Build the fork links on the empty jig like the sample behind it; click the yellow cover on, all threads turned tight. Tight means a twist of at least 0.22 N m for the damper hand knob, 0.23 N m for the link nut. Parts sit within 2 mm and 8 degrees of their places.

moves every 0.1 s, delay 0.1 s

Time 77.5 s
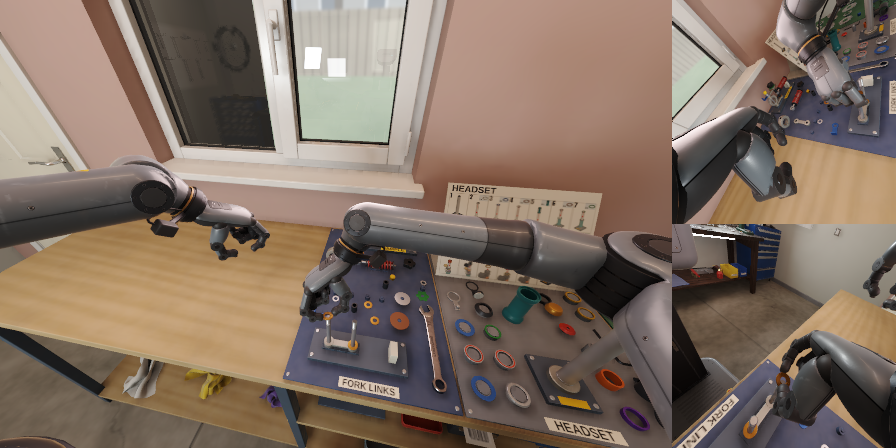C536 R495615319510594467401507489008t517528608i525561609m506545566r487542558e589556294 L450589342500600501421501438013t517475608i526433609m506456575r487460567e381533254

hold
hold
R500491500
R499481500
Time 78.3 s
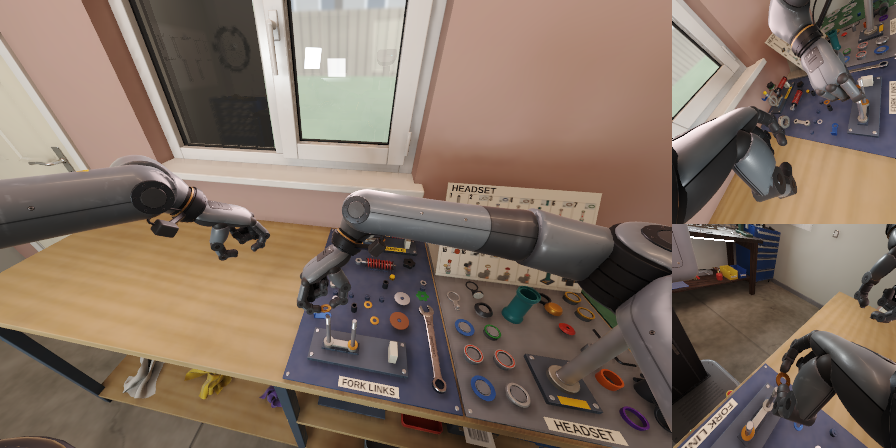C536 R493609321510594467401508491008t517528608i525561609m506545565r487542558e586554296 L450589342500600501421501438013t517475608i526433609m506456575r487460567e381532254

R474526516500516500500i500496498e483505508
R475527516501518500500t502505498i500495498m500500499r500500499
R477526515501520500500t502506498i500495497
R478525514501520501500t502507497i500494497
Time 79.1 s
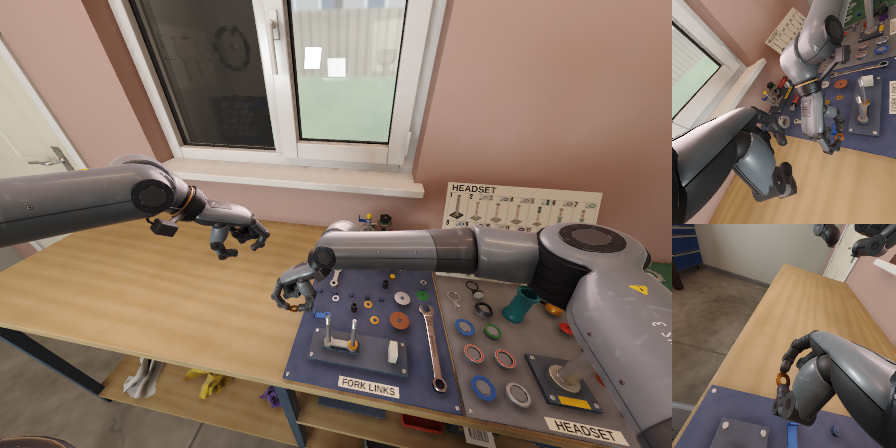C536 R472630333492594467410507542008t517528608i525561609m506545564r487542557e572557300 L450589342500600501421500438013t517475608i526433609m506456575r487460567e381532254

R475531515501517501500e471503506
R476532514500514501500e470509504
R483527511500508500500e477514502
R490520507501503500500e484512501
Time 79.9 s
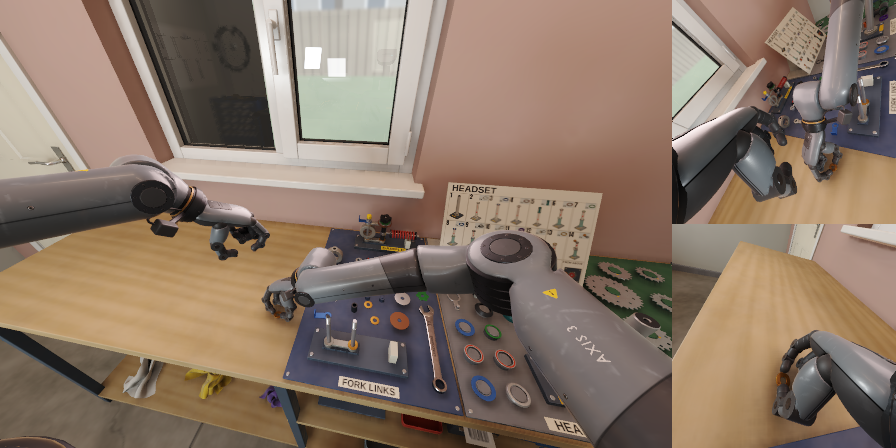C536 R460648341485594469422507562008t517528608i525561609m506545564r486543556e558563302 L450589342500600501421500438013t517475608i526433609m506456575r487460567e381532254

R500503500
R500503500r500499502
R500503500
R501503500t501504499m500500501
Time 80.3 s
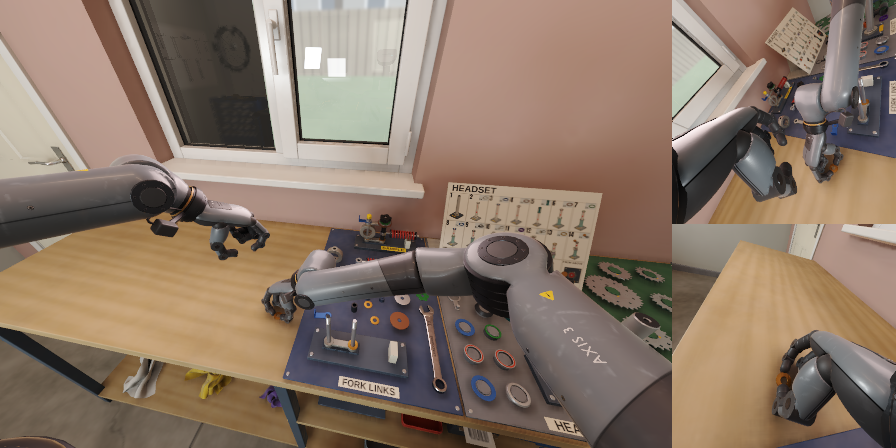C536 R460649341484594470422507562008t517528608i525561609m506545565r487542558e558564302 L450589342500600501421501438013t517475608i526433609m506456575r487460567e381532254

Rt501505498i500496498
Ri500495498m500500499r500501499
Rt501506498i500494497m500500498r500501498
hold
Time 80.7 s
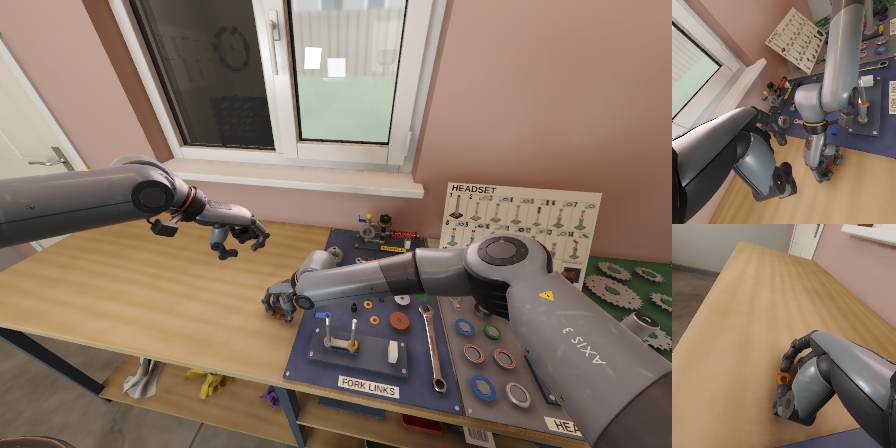C536 R460649341484594470422507562008t518528607i525562609m506545566r487542559e558564302 L450589342500600501421501438013t517475608i526433609m506456575r487460567e381532254

R500500500t501507498i500493497
Rm500500499
hold
hold
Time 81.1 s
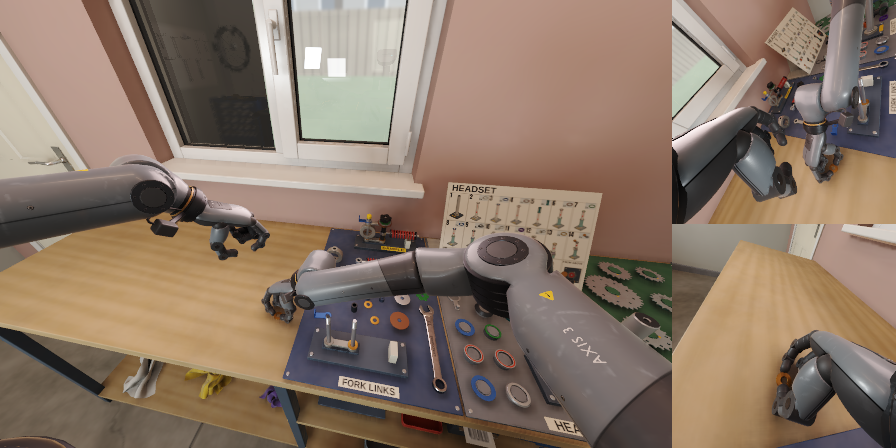C536 R460649341484594470422507562008t517528608i525561609m506545564r486543557e558564302 L450589342500600501421501438013t517475608i526433609m506456575r487460567e381532254

R500500500
hold
hold
hold
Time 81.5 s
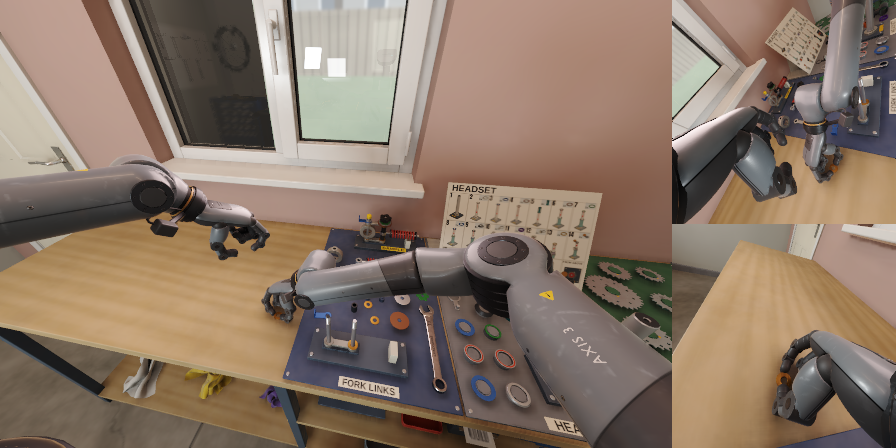C536 R460649341484594470422507562008t517528608i525561609m506545564r486543557e558564302 L450589342500600501421501438013t517475608i526433609m506456575r487460567e381532254

hold
Rt501503499i500497499
Rt500499500i500501500
hold
Rt500498500i500502500
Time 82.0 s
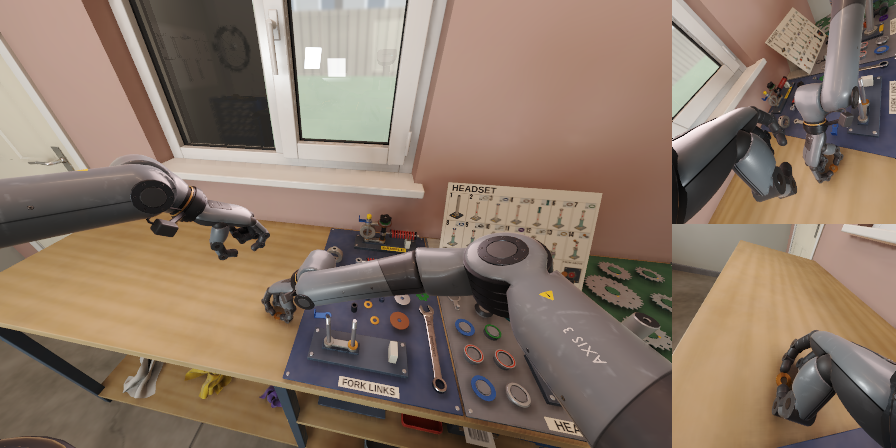C536 R460649341484594470422507562009t517528608i525562609m506545564r486543557e558564302 L450589342500600501421501438013t517475608i526433609m506456575r487460567e381532254

Rt500497500i500503500
Rt500497500i500503500
hold
Rt500500501i500502500m500499504r500499503
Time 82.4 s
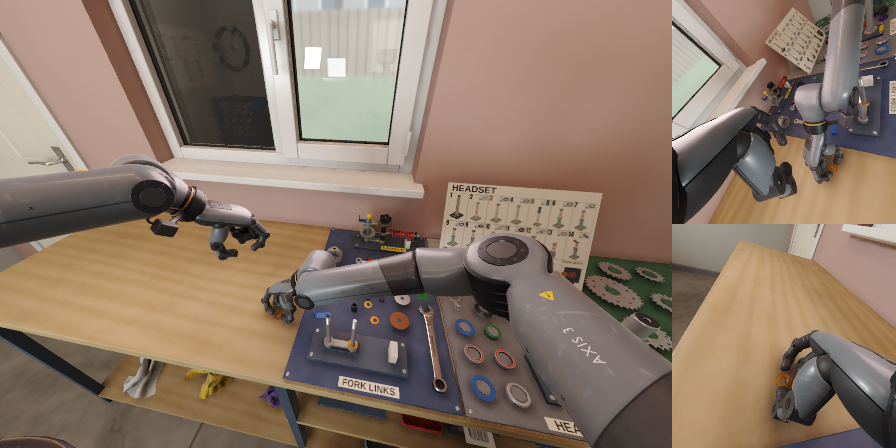C536 R460649341484594470422507562013t517525608i526565609m506545564r486543557e558564302 L450589342500600501421501438013t517475608i526433609m506456575r487460567e381532254

R500497500499501501500t500501500m500500506r500498506
R501493500497503502500m500500506r500498506
R501490499496504502500m500500506r500499505
R501490499495504503500m500499505r500500504
R501496499495504503500r500500503
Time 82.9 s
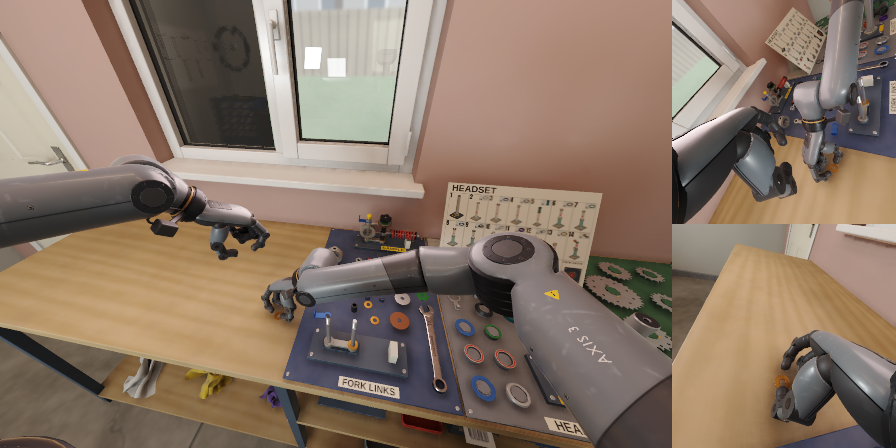C536 R460646341481593467424508565013t517526608i526566609m506544570r487540563e559563302 L450589342500600501421501438013t517475608i526433609m506456575r487460567e381532254

R501505499496503502500m500500503
R500507499r500500501
R500504500499501500500
R500501500
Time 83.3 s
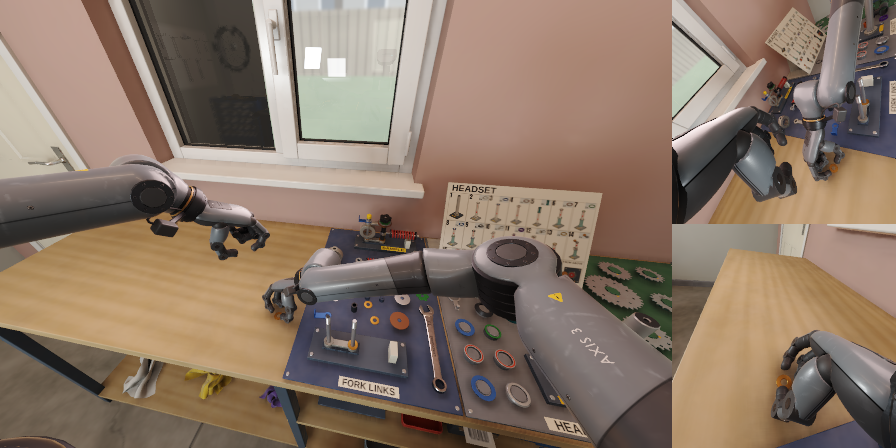C536 R460647340477590463427509568013t517526608i526566609m506544575r487540566e561565302 L450589342500600501421501438013t517475608i526433609m506456575r487460567e381532254

R500500499500500500500
hold
R501500500
R502502501
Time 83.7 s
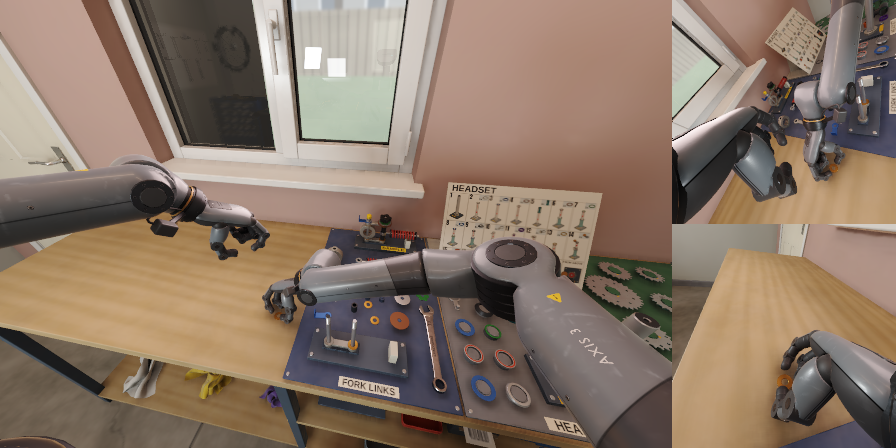C536 R460647340477590463427509568013t517526608i526566609m506544575r487540566e561565302 L450589342500600501421501438013t517475608i526433609m506456575r487460567e381532254

R502503500500501501500
R501503500
R501502500
R500501500
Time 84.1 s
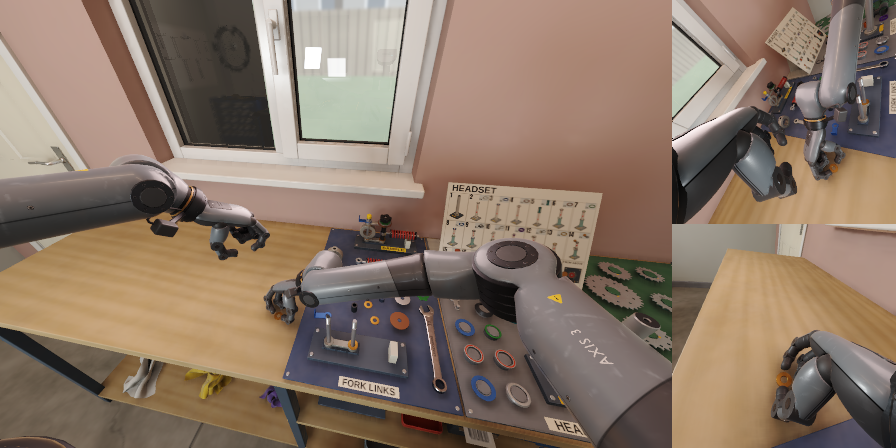C536 R461648340476590463428509568013t517526608i526566609m506544575r487540566e561566302 L450589342500600501421501438013t517475608i526433609m506456575r487460567e381532254

R500501500t500501500
Rt500505500i500495500
hold
Ri500495500
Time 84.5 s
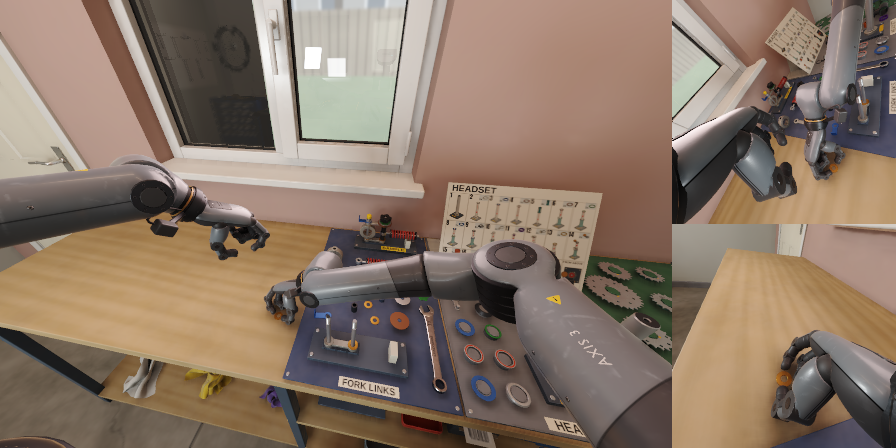C536 R461649340476590463428509568009t517528608i526564609m506544575r487540566e561566302 L450589342500600501421501438013t517475608i526433609m506456575r487460567e381532254

Rt500499500i500499500
Rt501500498i500497498m500500499
Rt501503498i500495497m500500497r500500497
Rt501506497i500494497
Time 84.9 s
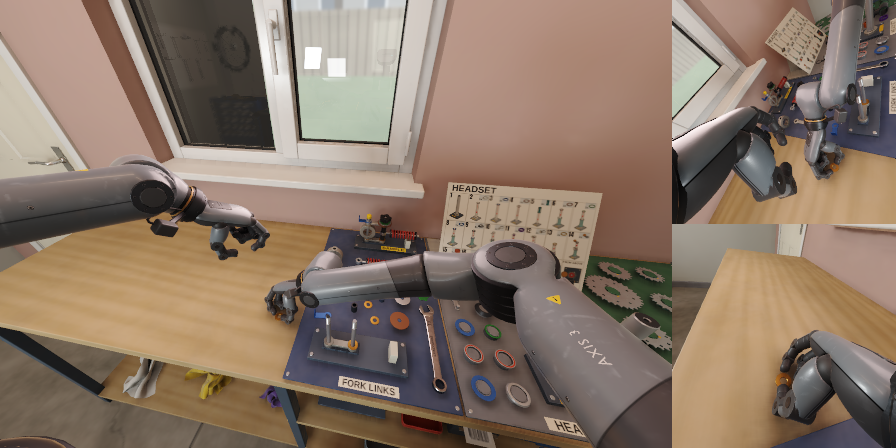C536 R461649341476590463428509568008t517528608i525562609m506544575r487540566e561566302 L450589342500600501421501438013t517475608i526433609m506456575r487460567e381532254

Rm500500497
Rt501507497i500493497m500500497r500500497
Rt501507498m500500497
Rm500500497r500500497
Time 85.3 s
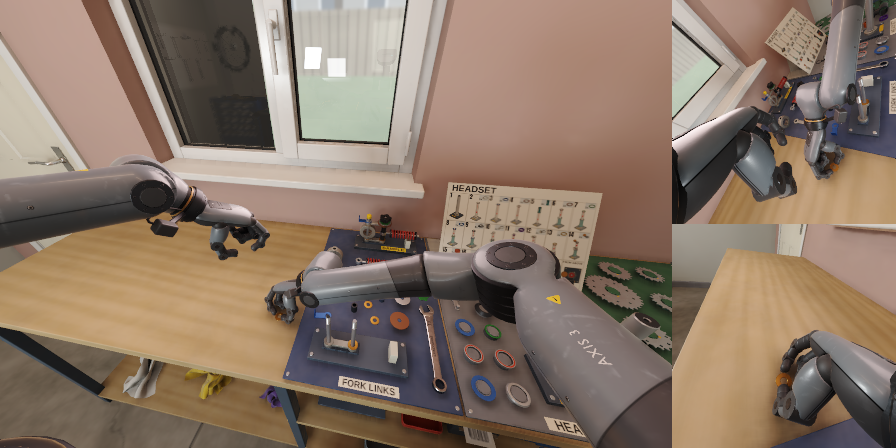C536 R461649341476590463428509568008t517529607i525562609m506544570r487541562e561566302 L450589342500600501421501438013t517475608i526433609m506456575r487460567e381532254

Rm500500497r500500497
hold
R501493499501498500500t502507497m500500497r500501497
R503484498501495500500
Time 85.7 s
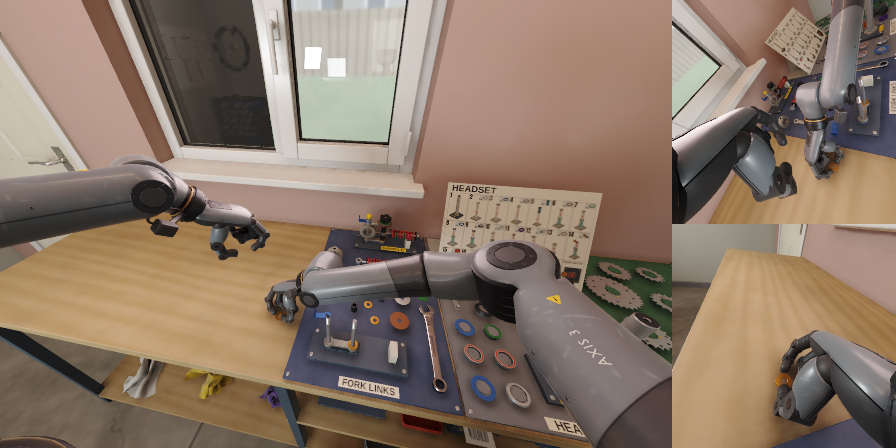C536 R461648341476590463428509568008t516528608i525562609m506544567r487541559e561566302 L450589342500600501421501438013t517475608i526433609m506456575r487460567e381532254

R509475495500489499500m500500497
R516470491499480499500m500501498r500501499
R519468488499473500500
R520471487499470500500
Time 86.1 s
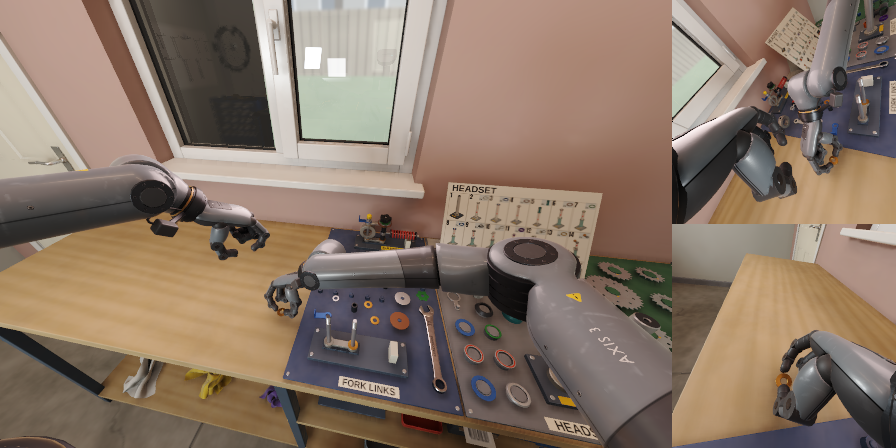C536 R464639338483590460417509555008t516528608i525562609m506544564r487542557e566565301 L450589342500600501421501438013t517475608i526433609m506456575r487460567e381532254

R521472487499469500500e502500499
R521473486499469500500e499496500
R524471484499471499500e500492501
R528470481499474499500e508491499
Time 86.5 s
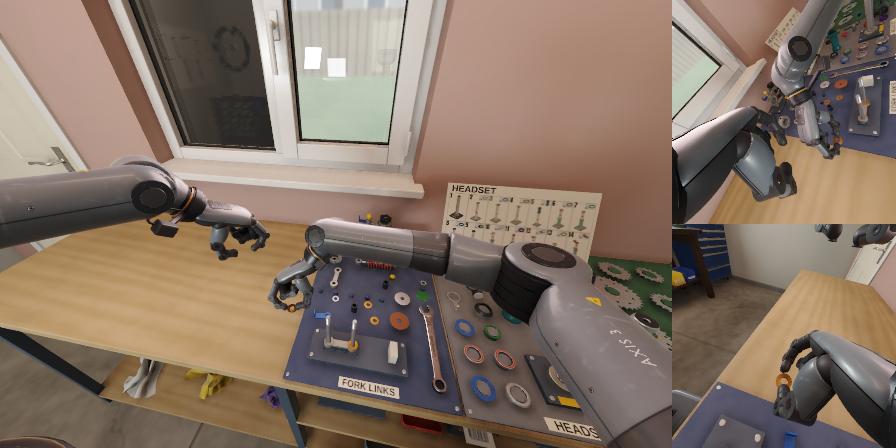C536 R474627332501590457401509515008t516528608i525562609m506545564r487542557e568566301 L450590342500600501421501438013t517475608i526433609m506456575r487460567e381532254

R532469480499482499500e518488497
R534472479499491499500e530485493
R532480481e534488491
R527489484e529493490
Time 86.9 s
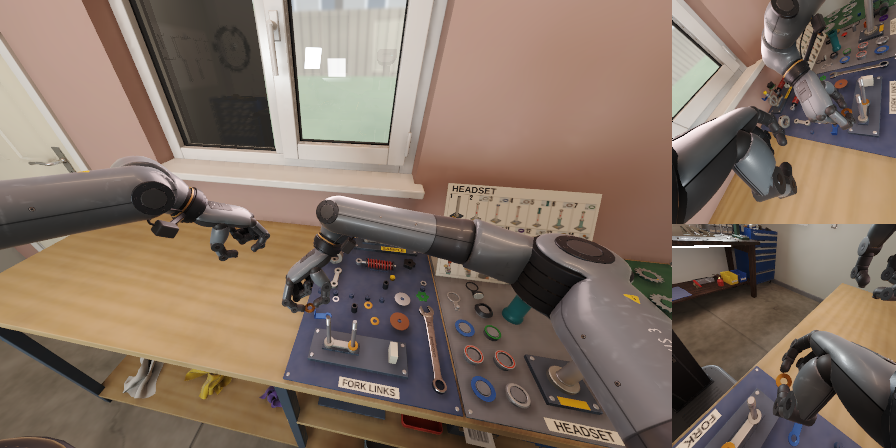C536 R489613323514590459401510488008t516528608i525562609m506545564r487542557e580560298 L450589342500600500421501438013t517475608i526433609m506456575r487460567e381532254

R518499489
R509507494
R504509497
hold
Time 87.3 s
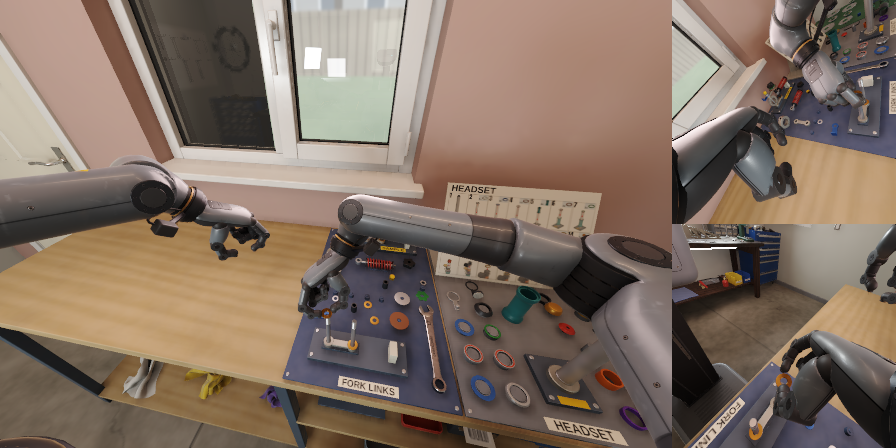C536 R495613319514590458401510488008t516528608i525562609m506545564r487542557e585560296 L450589342500600501421501438013t517475608i526433609m506456575r487460567e380532254

hold
hold
hold
R500499500499500499500
R501499500498500499500
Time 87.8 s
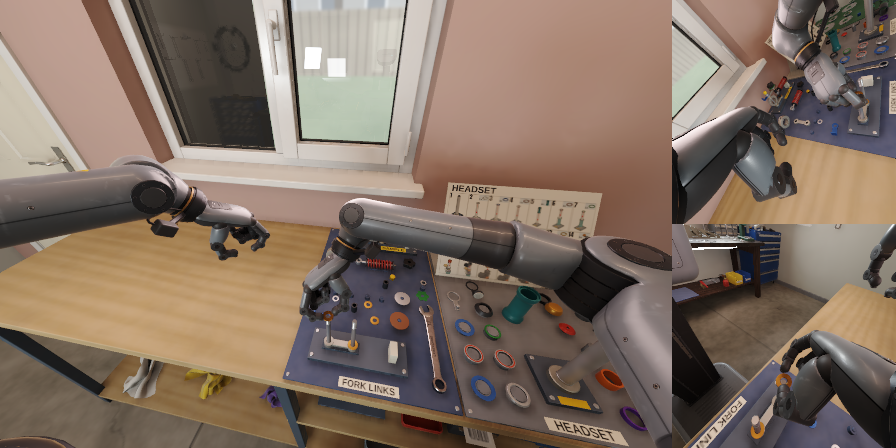C536 R496614319514590458401510488008t516528608i525562609m506545564r487542557e585560296 L450589342500600501421501438013t517475608i526433609m506456575r487460567e381532254

R501501500
R500503500
R500504500
R500504500
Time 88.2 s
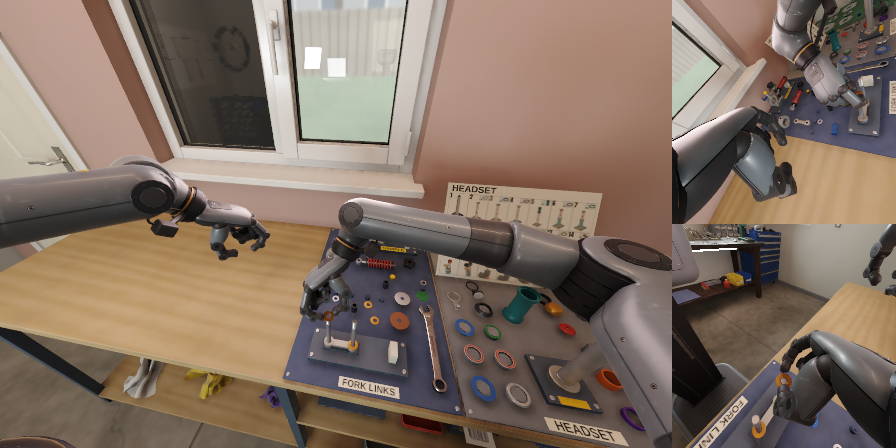C536 R496615319515589456401511488008t516528608i525562609m506545564r487542557e585561296 L450589342500600501421501438013t517475608i526433609m506456575r487460567e381532254

hold
hold
R500501500
R500507500
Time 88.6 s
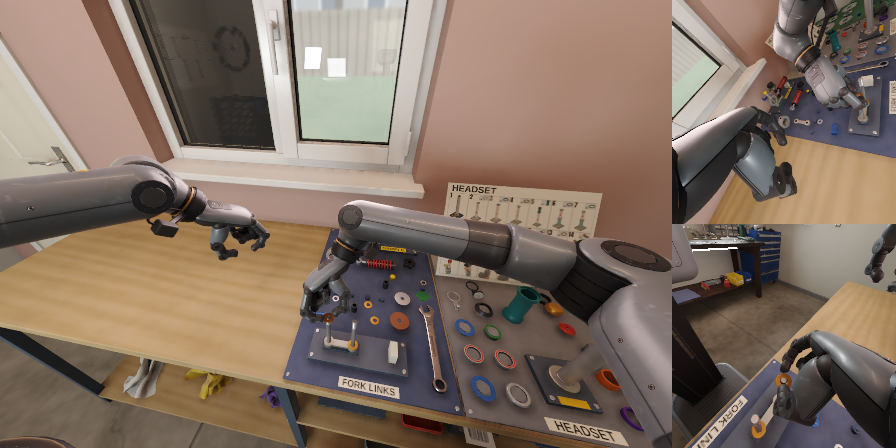C536 R496616319515589456401511488008t516528608i525562609m506545564r487542557e585561296 L450589342500600501421501438013t517475608i526433609m506456575r487460567e381532254

R500514499
R500518499
R500520500
R500520500e497505501
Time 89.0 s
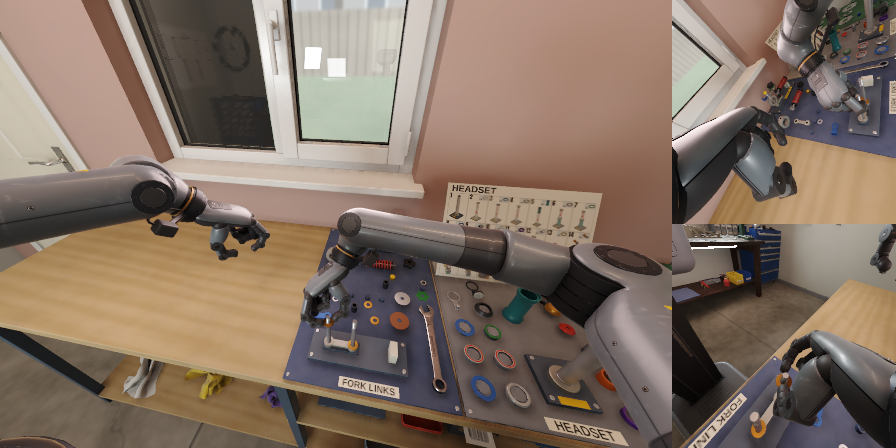C536 R496621318515589456401511488008t516528608i525562609m506545564r487542557e584564296 L450589342500600501421501438013t517475608i526433609m506456575r487460567e381532254

R500519499e497505501
R500519500
R500520499t503507497r500501499
R500519499
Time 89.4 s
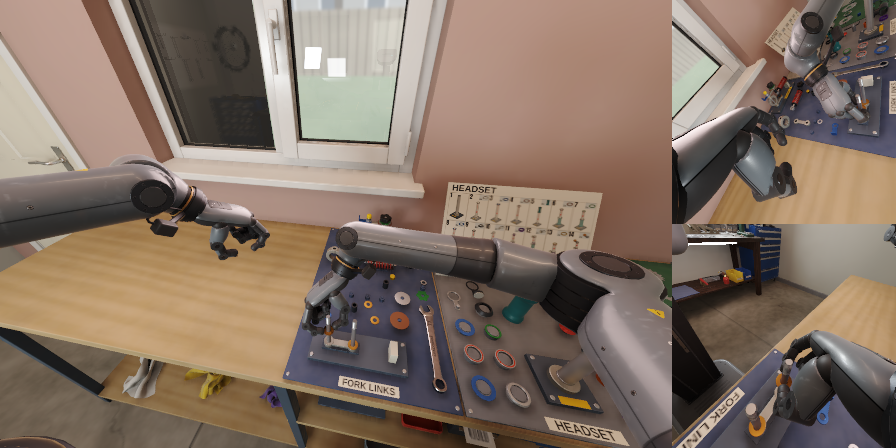C536 R496630319515589456401511488008t516528608i525562609m506545564r487542557e583568296 L450589342500600501421501438013t517475608i526433609m506456575r487460567e381532254

R500519499
R500519499
R500516499
R500509499
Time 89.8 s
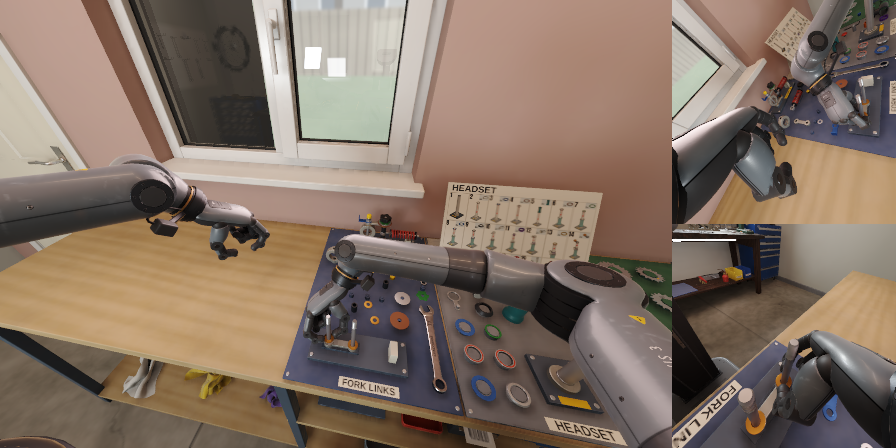C536 R496638319515589456401511488008t517528608i525562609m506545564r486543556e582572296 L450589342500600501421501438013t517475608i526433609m506456575r487460567e381532254

R500503499
hold
hold
Rt501504499i500496499
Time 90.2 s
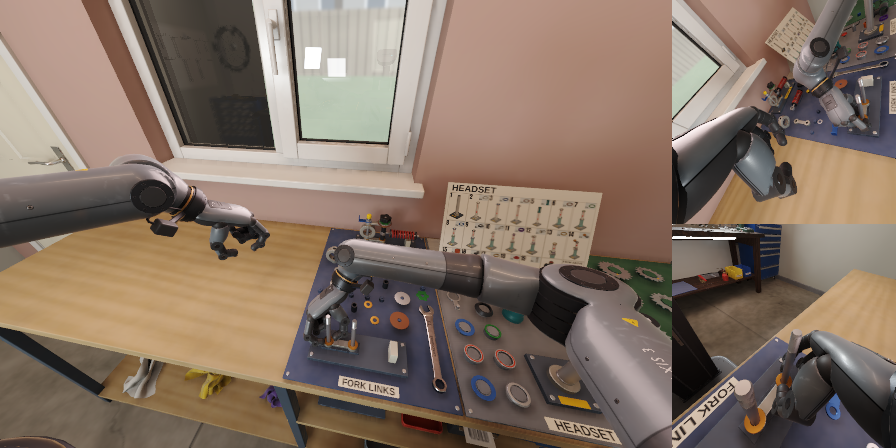C536 R496640319515589456401511488009t518528608i525562609m506545564r486543556e582573296 L450589342500600501421501438013t517475608i526433609m506456575r487460567e381532254

Rt499500500i500499500
Rt500499500i500501500
Rt500498500i500502500
Rt500497500i500503500
Ri500504500m500500501r500499501
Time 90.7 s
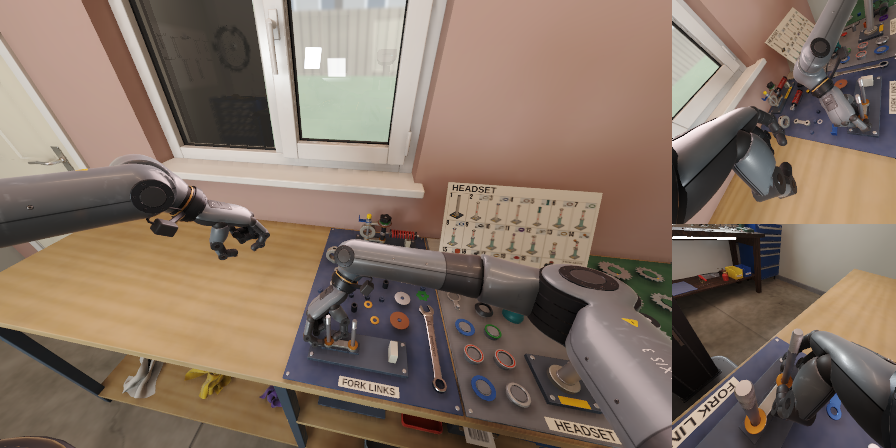C536 R496640318515589456401511488010t518527608i525563609m506545564r486543556e582573296 L450589342500600501421501438013t517475608i526433609m506456575r487460567e381532254

Rt500499500m500499505r500499505
Rm500498507
R500494500t500501500m500499508r500499505
R500485500m500500506r500499505
